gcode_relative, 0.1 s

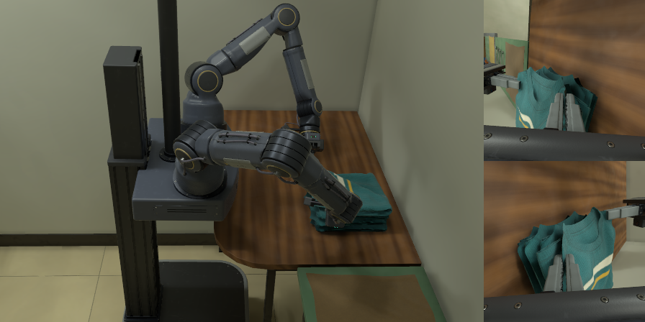R 453 -166 90, 0 77 -64, 8 64 77, 4. L 417 15 90, -2 -77 -64, -6 64 -76, 3. Base. Camera 118 -1476 1163, 4 82 -57, 100 -3 3

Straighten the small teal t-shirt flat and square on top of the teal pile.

T1 G91 G1 X-0.1 Y0.0 Z0.0 A0.0 B-0.5 C0.0 S12.4
T2 G91 G1 X0.0 Y0.0 Z0.0 A0.0 B0.0 C0.0 S18.5
